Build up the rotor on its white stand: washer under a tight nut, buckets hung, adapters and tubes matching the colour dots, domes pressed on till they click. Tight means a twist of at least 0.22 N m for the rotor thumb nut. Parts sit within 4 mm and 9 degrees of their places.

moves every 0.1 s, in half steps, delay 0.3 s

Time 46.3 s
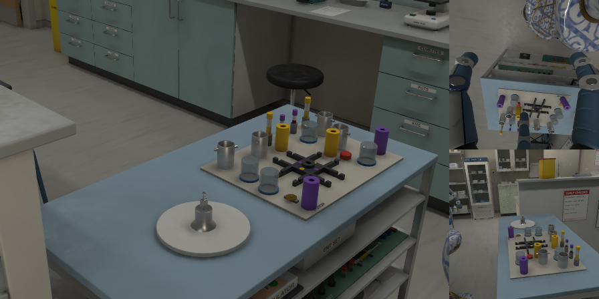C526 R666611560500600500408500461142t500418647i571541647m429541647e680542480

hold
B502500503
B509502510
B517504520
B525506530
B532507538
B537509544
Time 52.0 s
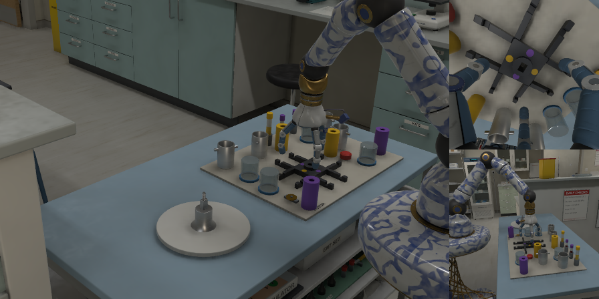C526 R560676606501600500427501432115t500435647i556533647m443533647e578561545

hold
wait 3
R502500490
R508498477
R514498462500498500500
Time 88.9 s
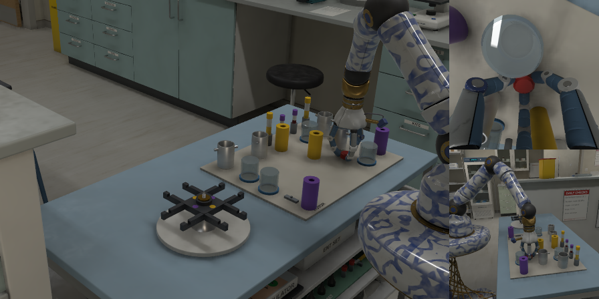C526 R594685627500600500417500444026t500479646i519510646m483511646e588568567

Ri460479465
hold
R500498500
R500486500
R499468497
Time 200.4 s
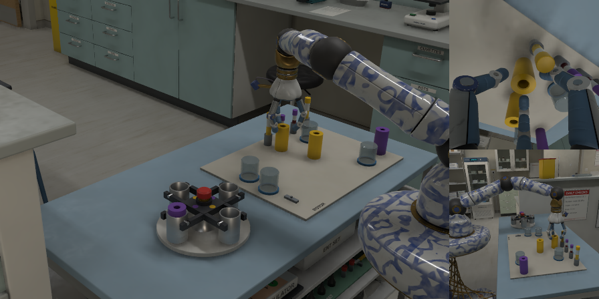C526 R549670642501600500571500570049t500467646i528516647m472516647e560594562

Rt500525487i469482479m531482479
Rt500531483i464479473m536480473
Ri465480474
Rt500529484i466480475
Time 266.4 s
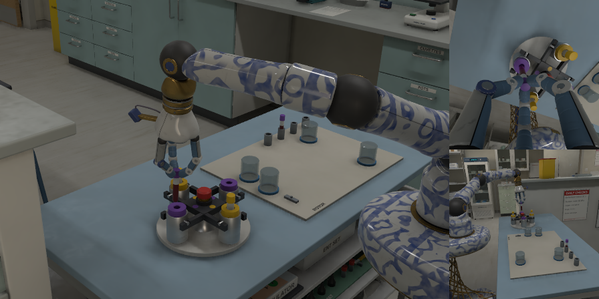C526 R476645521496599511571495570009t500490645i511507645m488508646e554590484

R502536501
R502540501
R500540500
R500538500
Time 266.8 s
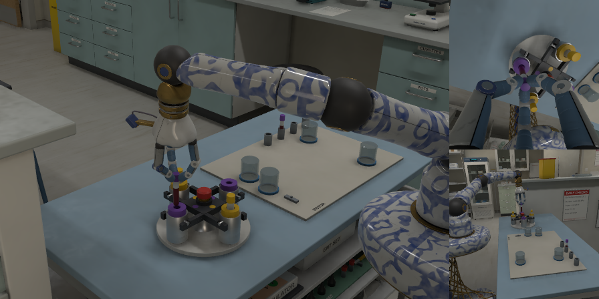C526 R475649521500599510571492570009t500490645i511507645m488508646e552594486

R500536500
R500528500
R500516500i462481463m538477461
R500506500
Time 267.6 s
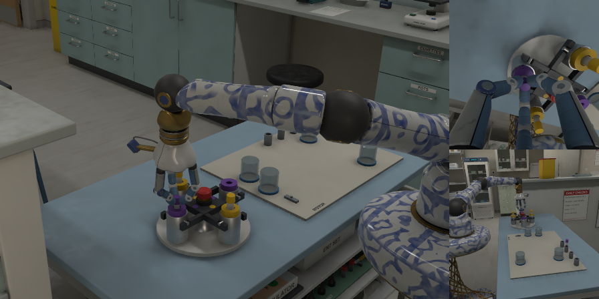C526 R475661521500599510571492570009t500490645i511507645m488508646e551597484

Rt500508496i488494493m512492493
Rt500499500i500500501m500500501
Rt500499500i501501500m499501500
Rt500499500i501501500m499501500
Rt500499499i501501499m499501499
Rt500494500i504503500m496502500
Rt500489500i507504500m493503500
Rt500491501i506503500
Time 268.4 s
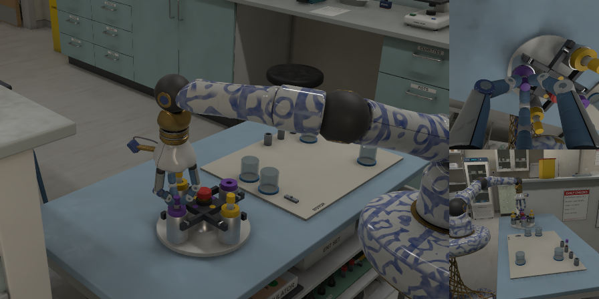C526 R475661521500599510571492570015t500487646i513508646m485510646e551597484

Ri504501501m498501500
hold
hold
R500486500e498502499
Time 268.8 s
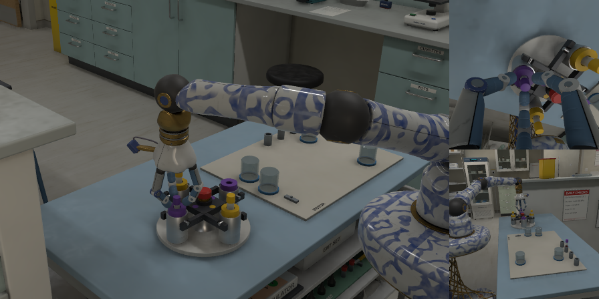C526 R475662521500599510571492570030t500477646i519512646m479512646e551597484

R503472504t500498500i501501499m498500500
R510468516i501501499
R518468533i501501500
R531472561
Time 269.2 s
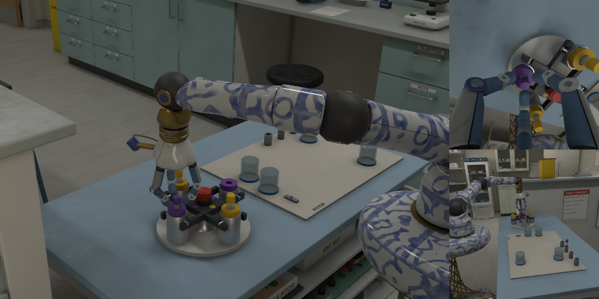C526 R475659521500599510571493570031t500477646i520512647m480512646e551597484

R543480582
R549486594e505474518
R549490596500500500500e500480522
R549494596e500480529
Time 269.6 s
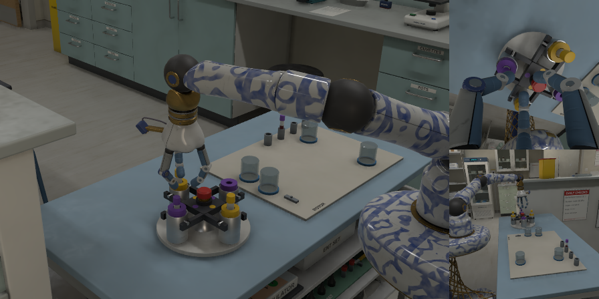C526 R482653534500599510571493570034t500475646i521513647m478512646e553591486

R551496597500500500500e497482534
R551498597e495486538
R551498597500500500500e495488544
R550500599e492490549
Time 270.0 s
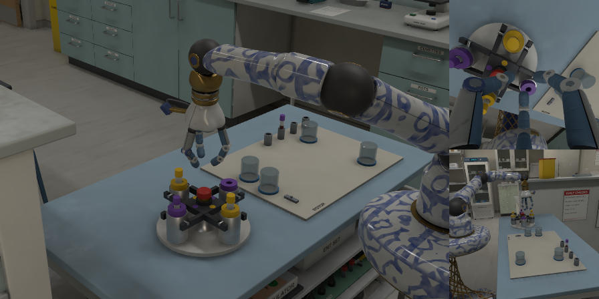C526 R493652555499600509571494570034t500475646i521513647m478512646e553586492

R550502599500500500500e492492554
R549502596e493494557
R549502596e496496560
R549504596499500502500e496498564
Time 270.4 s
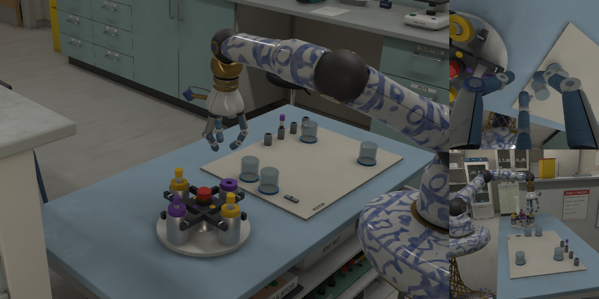C526 R505652576499600509571495570034t500475646i521513647m478512646e552583503

R551504597e498502570
R551506597e499506572
R551506597e502508574
R551506597e505510578
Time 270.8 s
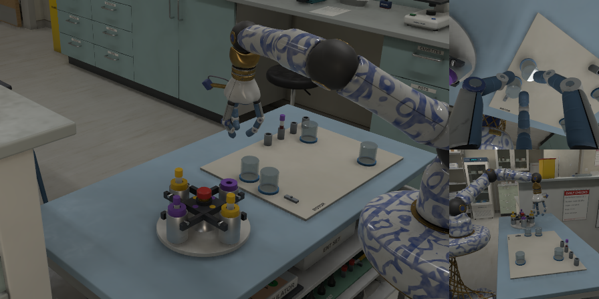C526 R516653597498600507571496570034t500475646i521513647m478512646e551583518

R549506596e509514579
R549508596499500502500e515516585
R549510596e521520587
R551510597e525524587
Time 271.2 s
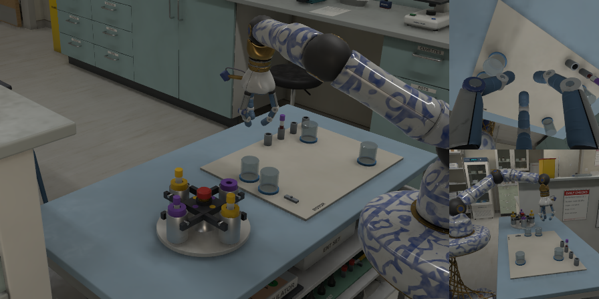C526 R528654619498600507571496570034t500475646i521513647m478512646e552586536

R550512595e531526588
R550514595501500503500e538532593
R550514595
R544516585
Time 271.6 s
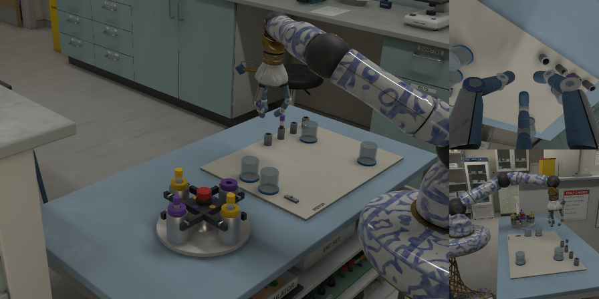C526 R539656640498600506571497570034t500475646i521513647m478512646e558591556

R535518570499500502500
R524516547
R514514527
R504508511
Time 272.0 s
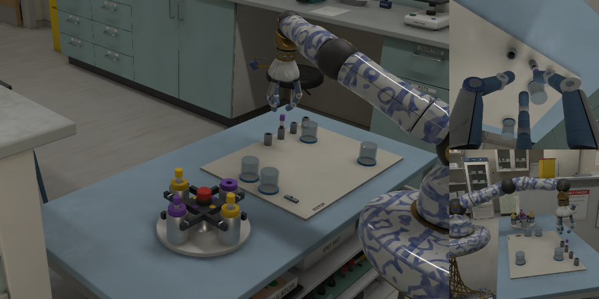C526 R549660658498600505571498571034t500475646i521513647m478512646e569600575

hold
hold
hold
hold
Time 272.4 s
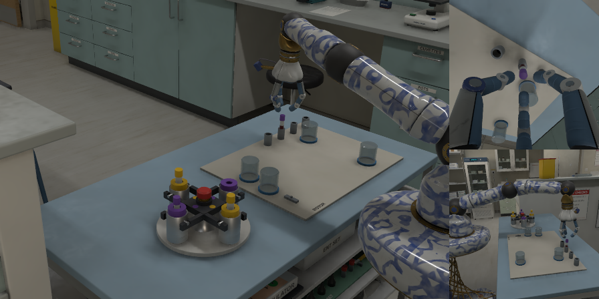C526 R551662662497600505571498571034t500475646i521513647m478512646e572602579

hold
R498498499
hold
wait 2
R502508501
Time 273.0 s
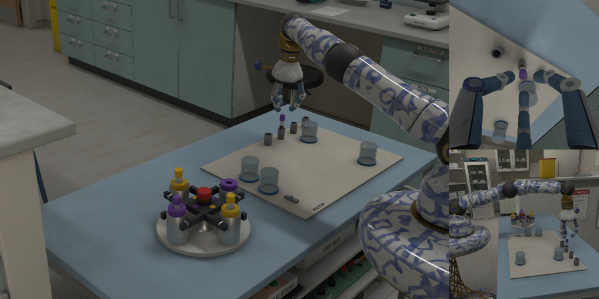C526 R550662662497600506571498571034t500475646i521513647m478512646e572602579

R502518501500502500500
R500530500
R500536500
R500528500
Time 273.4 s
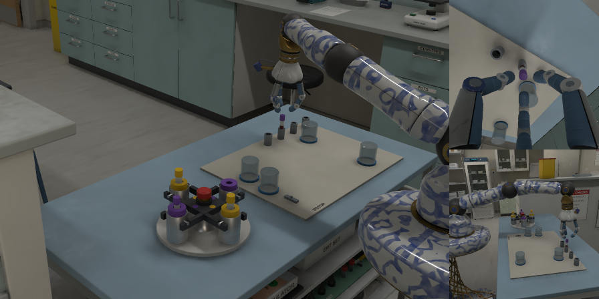C526 R551664662497600506571498570034t500475646i521513647m478512646e572603579

R500516500
R500506500
hold
hold
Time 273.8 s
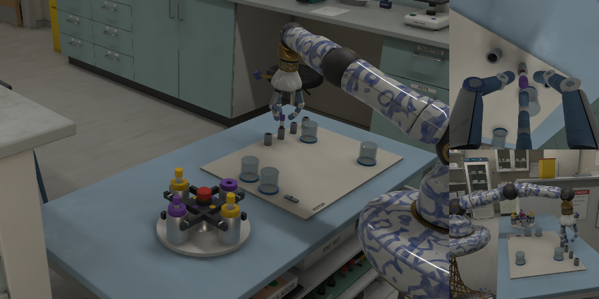C526 R550670662497600506571498570034t500475646i521513647m478512646e571605578

Rt500504500i496497500m504498500
hold
Rt500504500i496497500m504498500
Rt500504500i495497500m504498500
Rt500504500i495498500m504498500
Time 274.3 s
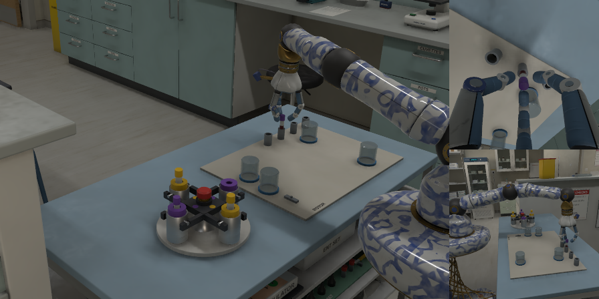C526 R550670662497600506571498570028t500478646i519511647m481511646e571605578

Rt500504500i495497500m504498500
Rt500504500i495497500m504498500
Rt500504500i495497500m504498500
Rt500504500m504498500
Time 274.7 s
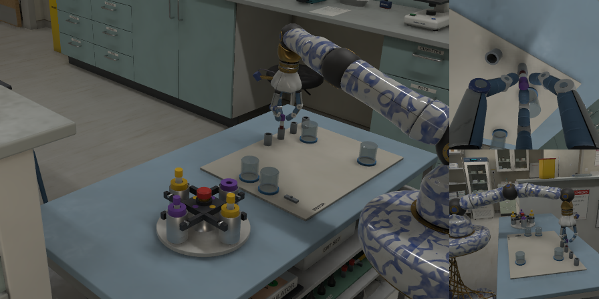C526 R550670662497600506571498570018t500483646i514508647m485508647e571605578

Rt500506497i491495494m509495495
Rt500519489i475485481m525486482
Rt500530479i463479464m536479466
Rt500532476i462478460m538478461
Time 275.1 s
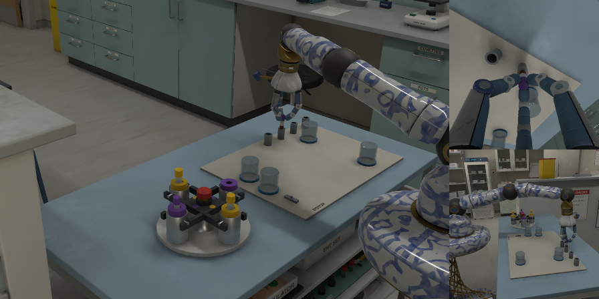C526 R550670662497600506571498570013t500485647i511506647m487507647e571605578

Rt500531477i462479461m538478462
hold
hold
R500486500t500530478
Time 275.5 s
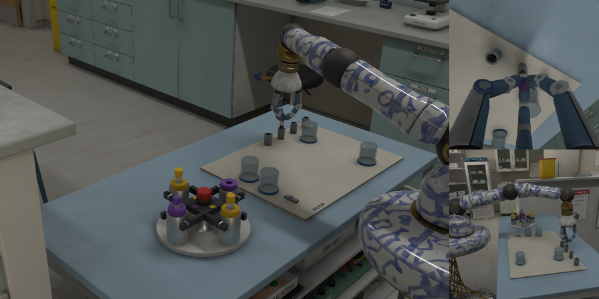C526 R550670662497600506571498570009t500487645i509505646m489507646e571605578

R500470500
R501456498
R500448496
R491448476e483472474
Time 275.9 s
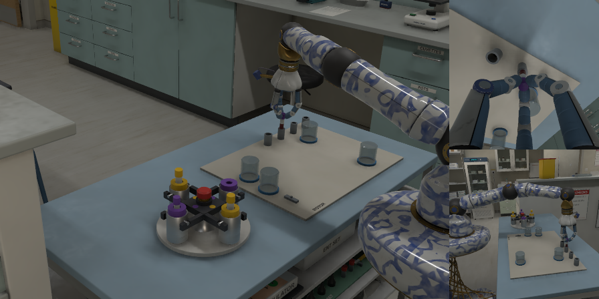C526 R550667662497600506571498570009t500487645i509505646m489507646e571604578

R482456454
R472464429
R466472413
R462476402
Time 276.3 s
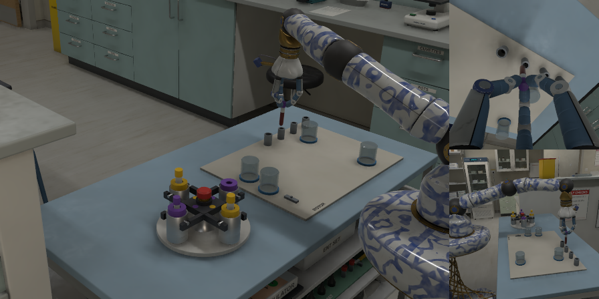C526 R548656657497600506571498570009t500487645i509505646m489507646e568597573

R462478402
R462482402e469468406
R462484402e475476408
R460486402e483476410
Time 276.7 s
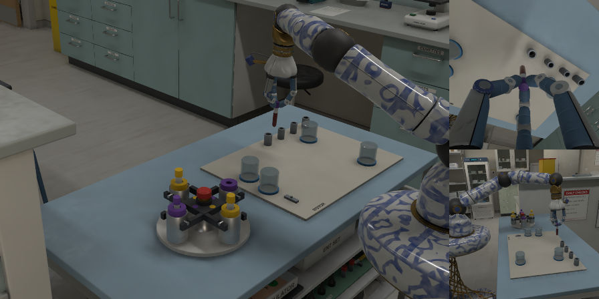C526 R540651637496600506571498570009t500487645i509505646m489507646e558586552

R462488402e488478413
R462488402e494480415
R460490402i462479462m537476462e499484418
R460490402e503486419
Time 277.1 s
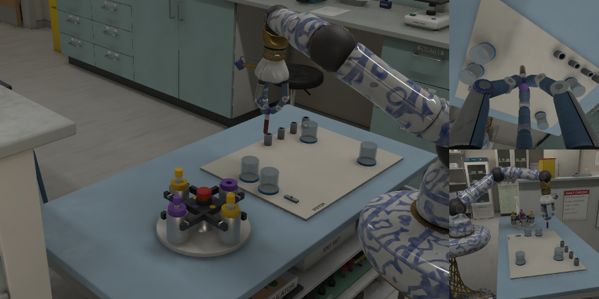C526 R532648615496600506571498570009t500487645i509505646m489507646e554580532

R462492402e506490423
R462492402e508492426
R462494402e511494430
R462494402e512496433
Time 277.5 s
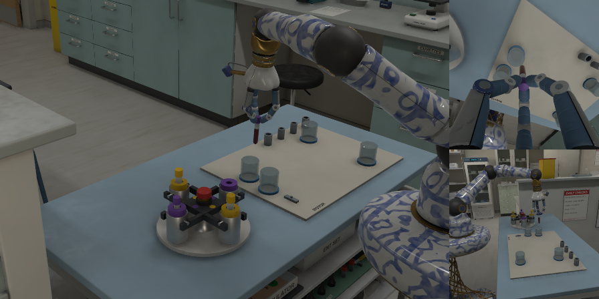C526 R523646594497600506571498570009t500487645i509506646m488507646e555577514

R462496402e513500435
R462496402e515504441
R463498405e515506445
R469500417498500499500e513506453
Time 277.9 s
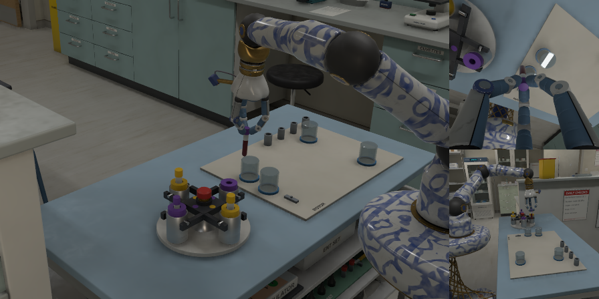C526 R514645572497600506571498570009t500487645i509506646m488507646e558576498

R473502430e510506465
R481504451e507506477
R489506473e502504486
R494504488
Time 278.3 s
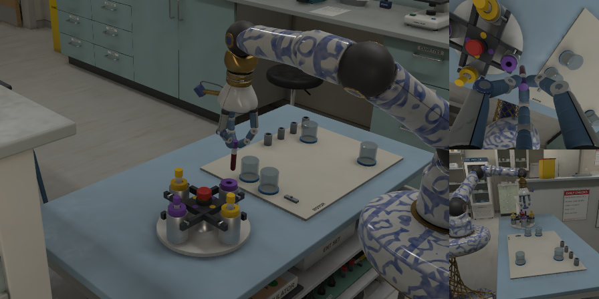C526 R507645554498600506571498570009t500487645i509506646m488507646e561577487

hold
hold
hold
hold
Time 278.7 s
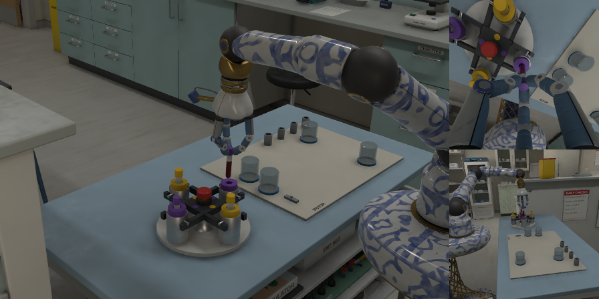C526 R505645550498600506571498570009t500487645i509506646m488507646e561578485

hold
R503500499
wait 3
R500508500499500497500
R500516500498500495500
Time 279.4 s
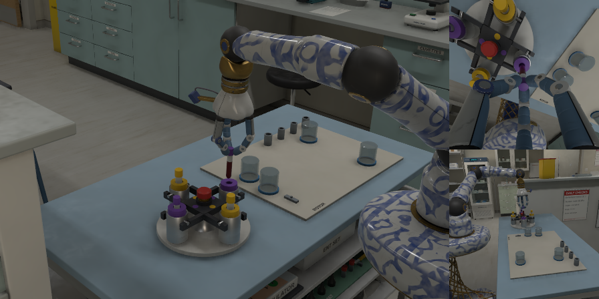C526 R506646550497600505571498570009t500487645i509506646m488507646e561578485

R497526501
R500534500
R500538500
R500538500
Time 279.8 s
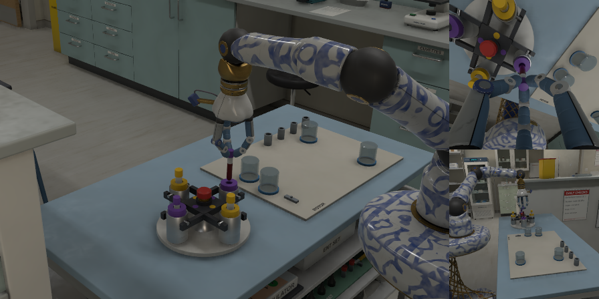C526 R505648550500600505571497570009t500487645i509506646m488507646e560580486

R500538500
R502536501e491518496
R502528501e493516497
R500518500e496508498
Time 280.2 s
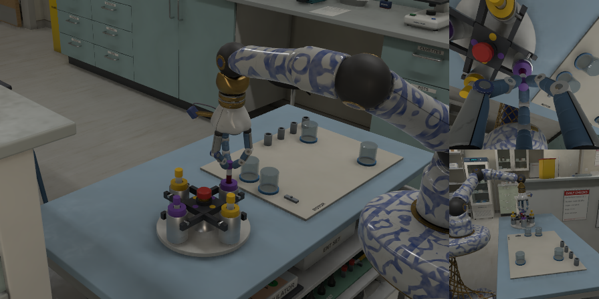C526 R505657550500600504571497570009t500487645i509506646m488507646e558582485

Re498504499
hold
hold
hold
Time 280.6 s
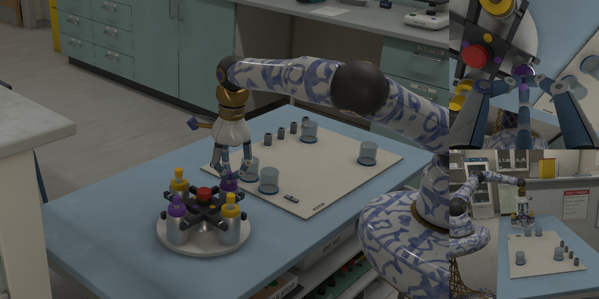C526 R505662550500600505571497570009t500487645i509506646m488507646e557585485

Rt500516491i478488484m522486484
Rt500501500i499500500m501500500
Rt500499500i501500500m499500500
Rt500499500i501501500m499500500
Rt500498499i501500499m499500499
Rt500498499i501501499m499501499
Rt500493500i508505500m495503500
Rt500492501i508505500m494504500
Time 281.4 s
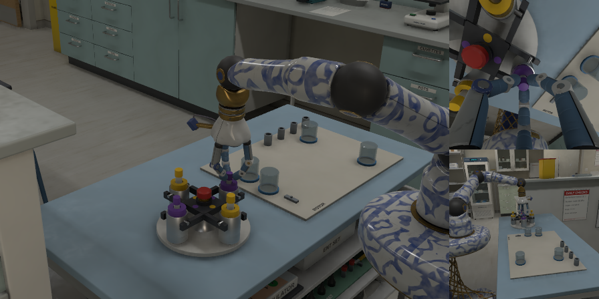C526 R505662550500600505571497570015t500485645i512507646m486508646e557585484

Rt500495502m496503501
Rt500499501i503501501
hold
hold
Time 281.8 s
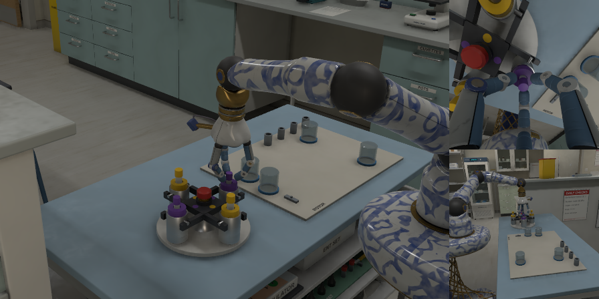C526 R505662550500600505571497570029t500477646i519511646m481511646e557585484

hold
R500488500
R502474501t500497500i502501500m497501500
R511464510t500491500i507504500m493504500
R520460523498504499500t500486500i512507500m488506500
R538476542496508498500t500487500i512507500m488507500
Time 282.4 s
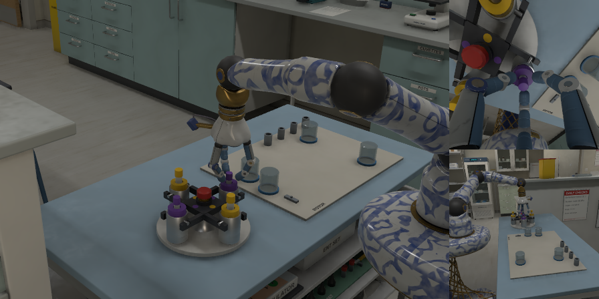C526 R505660550500600505571497570030t500478646i520511647m480512647e558583485

R552498558497510501500e497488525
R560518566497510501500e491496529
R561530568498510499500e486500538
R559538568496510498500e482504542
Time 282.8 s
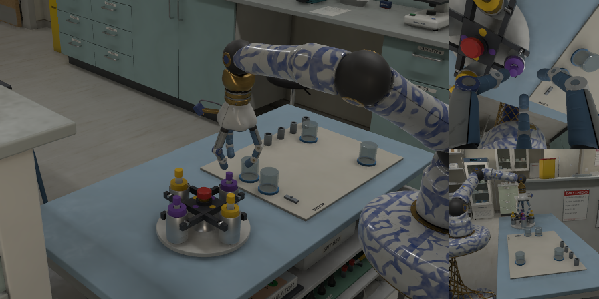C526 R512654557500600503574498567056t500463647i531518647m469518647e559579489

R558542565498510499500
R549540554498510499500
R539534543498508499500
R527524531
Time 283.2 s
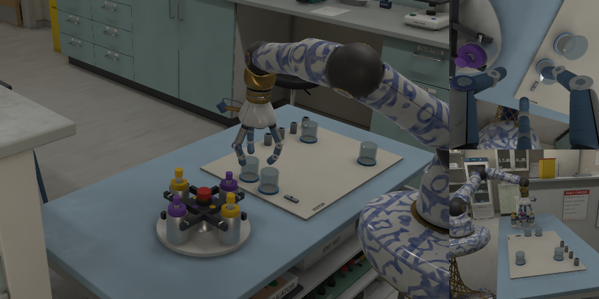C526 R525661571500600500579500561062t500461646i534519647m466520647e555580498

R516514518502502501500
R507504508
R504500502
hold
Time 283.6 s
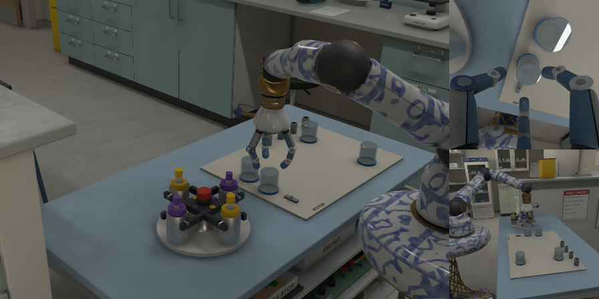C526 R533668580500600499582500558062t500461646i534519647m466520647e553581504

hold
R500508500500502500500
R500518500
R498528499
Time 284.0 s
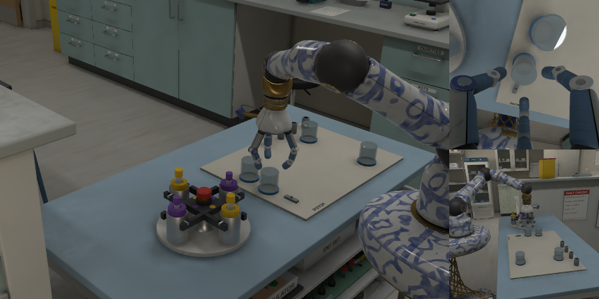C526 R533668580500600500582500557062t500461646i534519647m466520647e553581504

R498532499e488520501
R500524500
R500514500500500500500
hold
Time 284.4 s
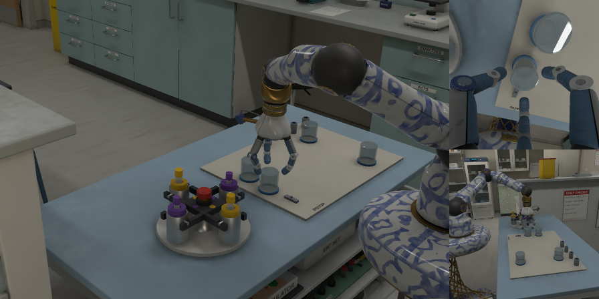C526 R533674580500600500583500556062t500461646i534519647m466520647e551584505

hold
R500500500t500503500i497499500m502498500
Rt500508500i492496500m507496500
Rt500512500i489494500m510494500
Rt500505500i496498500m505497500
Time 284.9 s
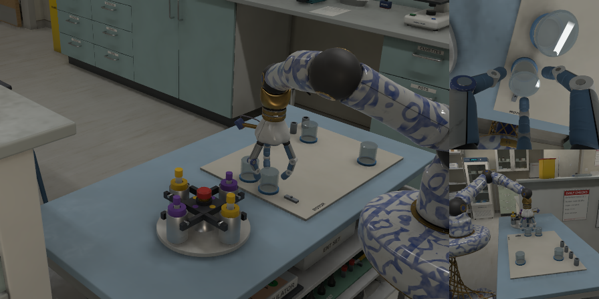C526 R533676580500600500583500556061t500462647i533519647m466519647e551585505

Rt500509497i488493495m513493496
Rt500522490i472484484m528484485
Rt500533482i460476470m540477471
Rt500534481i459476469m541476469
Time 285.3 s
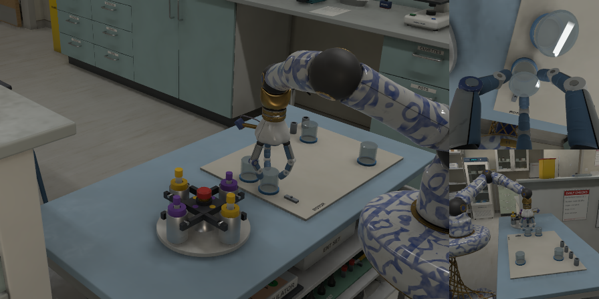C526 R533676580500600500583500556045t500470647i526515647m473515647e551585505

Rm540477470
Ri459477470
Rm539476471
Rt500532482
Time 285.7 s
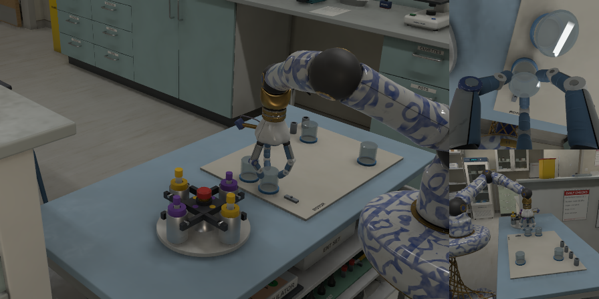C526 R533676580500600500583500556041t500472645i525514645m476515645e551585505

hold
R500496500
R500486500
R496474498
R485454490
R467438482
